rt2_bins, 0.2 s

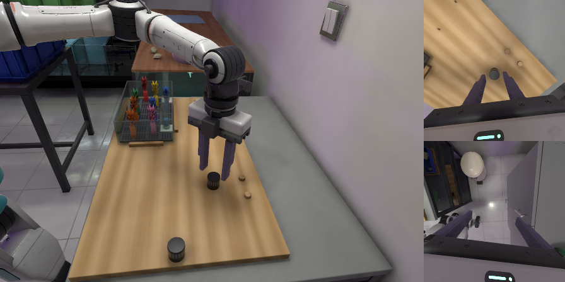R 460 -420 233, 0 0 -100, 0 -100 0, 128. L 539 237 75, 0 0 -100, 89 -46 0, 51. Base. Camera 542 -206 486, -3 81 -59, 100 8 6

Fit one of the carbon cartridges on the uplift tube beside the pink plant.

0 128 128 128 128 128 128 0 128 128 127 128 128 128 154 128 128 128
